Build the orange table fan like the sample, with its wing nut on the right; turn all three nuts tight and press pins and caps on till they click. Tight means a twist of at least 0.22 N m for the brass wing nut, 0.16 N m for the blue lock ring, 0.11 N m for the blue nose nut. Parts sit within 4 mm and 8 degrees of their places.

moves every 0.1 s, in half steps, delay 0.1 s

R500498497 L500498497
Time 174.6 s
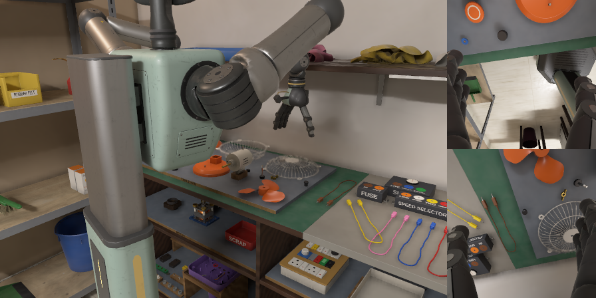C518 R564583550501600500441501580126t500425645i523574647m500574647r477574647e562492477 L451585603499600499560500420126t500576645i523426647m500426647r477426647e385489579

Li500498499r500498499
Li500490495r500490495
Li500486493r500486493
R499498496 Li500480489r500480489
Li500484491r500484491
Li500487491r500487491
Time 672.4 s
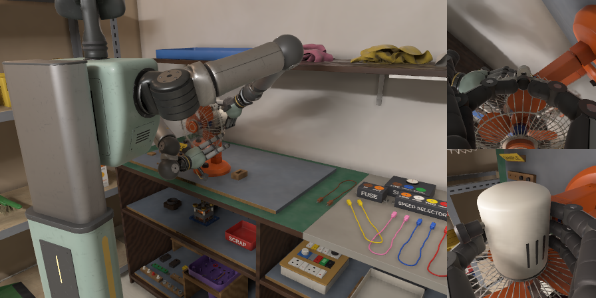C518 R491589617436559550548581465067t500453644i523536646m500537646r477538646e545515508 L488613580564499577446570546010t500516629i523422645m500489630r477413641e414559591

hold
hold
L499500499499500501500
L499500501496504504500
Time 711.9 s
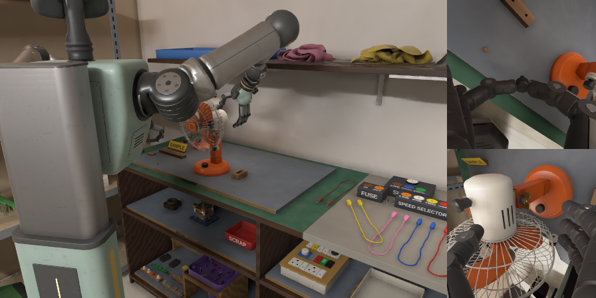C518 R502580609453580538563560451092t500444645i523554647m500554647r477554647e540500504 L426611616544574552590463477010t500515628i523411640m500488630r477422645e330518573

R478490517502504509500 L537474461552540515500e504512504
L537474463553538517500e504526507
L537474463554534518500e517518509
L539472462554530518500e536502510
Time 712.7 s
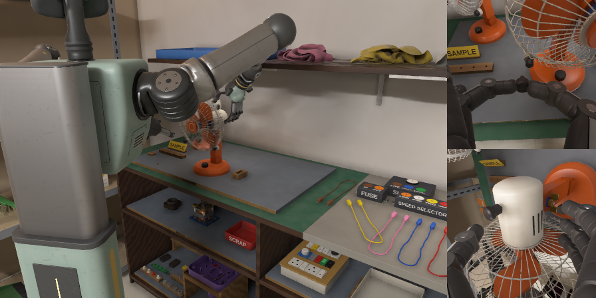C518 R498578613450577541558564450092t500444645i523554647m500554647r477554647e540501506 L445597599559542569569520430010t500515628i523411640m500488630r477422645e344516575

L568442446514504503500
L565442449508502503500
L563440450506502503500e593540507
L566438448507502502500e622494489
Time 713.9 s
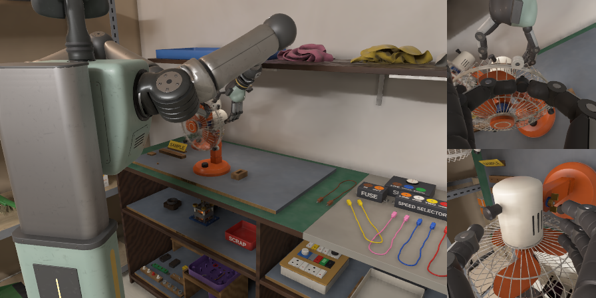C518 R498578613450577541558564450092t500444645i523554647m500554647r477554647e539501506 L484566576562523575554556438010t500515628i523411640m500488630r477422645e394509563

L510506523554506524500t500487494m500524481e536502478
L506504519543504518500e520514492
L499504511526502511500e508520503
L496502504511500503500
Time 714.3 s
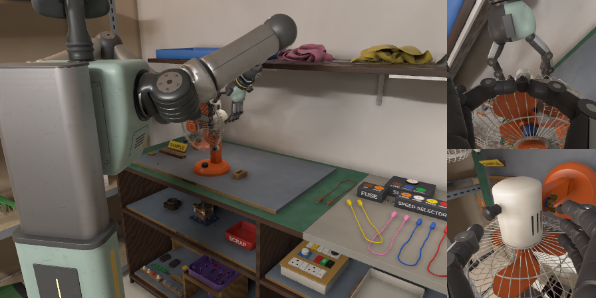C518 R499578612450576541558564450092t500444645i523554647m500554647r477554647e539501506 L487567582564503577538585465010t500515629i523411640m500488630r477422645e402511559

hold
L497498494500500500500
hold
hold
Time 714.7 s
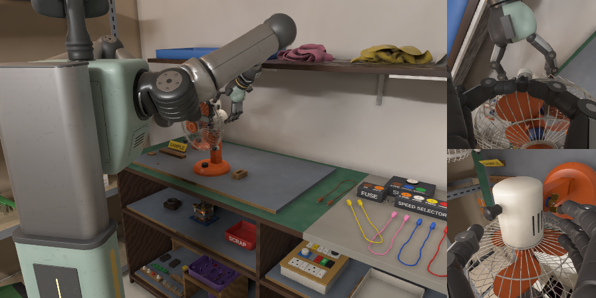C518 R498578613450577541558564450092t500444645i523554647m500554647r477554647e539501506 L487567583564501577538587467010t500515629i523411640m500488630r477422645e402512559

R490506504500502497500
R483516508
R473530512503502497500
R468536516503504497500
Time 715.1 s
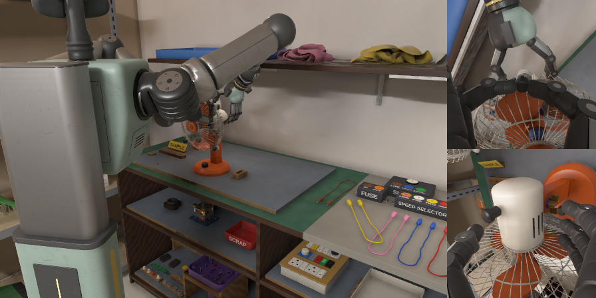C518 R496581614451577541559564450092t500444645i523554647m500554647r477554647e538502509 L487567583564502577538587467010t500515629i523411640m500488630r477422645e402512559

R470534514
R477524510501502499500
R487514506
R491508502
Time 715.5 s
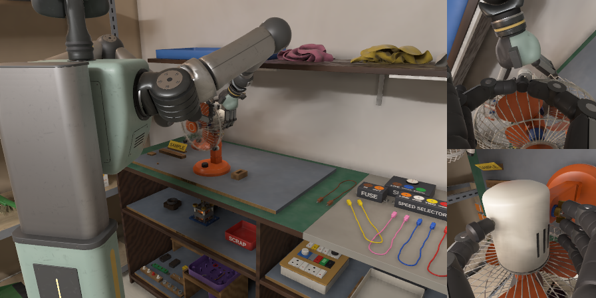C518 R491588617453577543558564450092t500444645i523554647m500554647r477554647e537504513 L487568583564502577538587467010t500515629i523411640m500488630r477422645e402512559

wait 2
Rt500503500i500499500m500499500r500499500
Rt500507500i500495500m500495500r500496500
Rt500510500i500492500m500492500r500492500
Rt500511500i500489500m500489500r500489500
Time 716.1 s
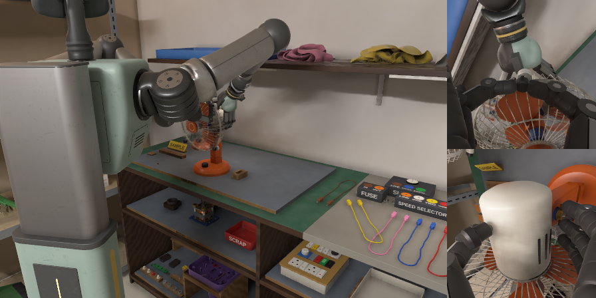C518 R491589618453577543558564450089t500446645i523553647m500553647r477553647e537504513 L487567583564502577538587467010t500515629i523411640m500488630r477422645e402512559

Ri500488500m500488500r500489500
Rt500506500i500489500m500489500r500489500
Rt500498500i500499500m500499500r500500499
Rt500517498i500494499m500494499r500492499
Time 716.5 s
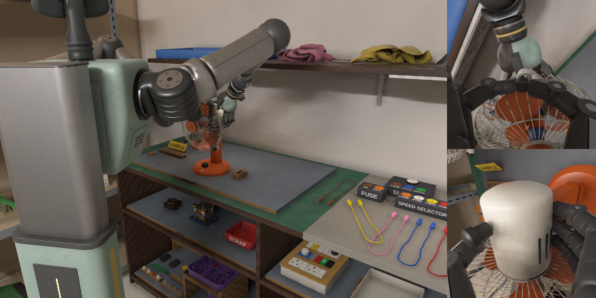C518 R491588618453577543558564450070t500454645i523541647m500541647r477543647e537504513 L487567583564502577538587467010t500515629i523411640m500488630r477422645e402512559

Rt500535492i500486498m500485498r500484498
Rt500544488i500480497m500479497r500479497
Rt500541488i500480497r500478497
Rt500546484i500472494m500471494r500470494
hold
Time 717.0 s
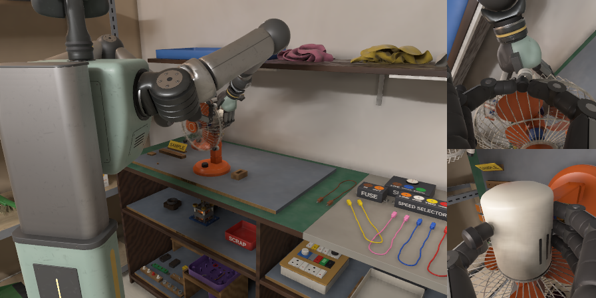C518 R491588618453577544558564450066t500456645i523539646m500540647r477541646e537504513 L487567583564502577538587467010t500515629i523411640m500488630r477422645e402512559

hold
R497500497
R497502497
R499508499e501512507
R499512499499500499500e501514507
R497512497
R497514497i500475495m500474495r500473495
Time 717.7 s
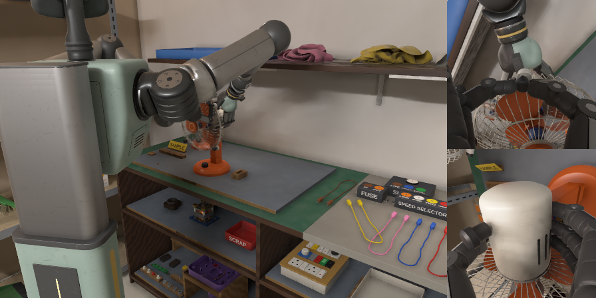C518 R491589618453577544558564450066t500455644i523537646m500539646r477540646e537505514 L487567582564501577538587467010t500515629i523411640m500488630r477422645e402512559

hold
hold
R499514499497500500500
R499514499496498501500
R500512500494496503500
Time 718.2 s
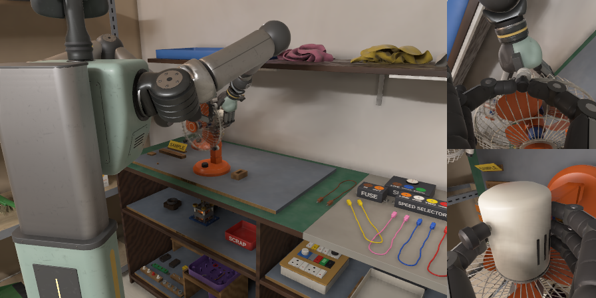C518 R491589618453577543558564450066t500455644i523537646m500538646r477540646e537505514 L487567582564501577538587467010t500515629i523411640m500488630r477422645e402512559

R500512500493496504500
R501512501493496504500
R501512501493496504500
R501512501493496504500
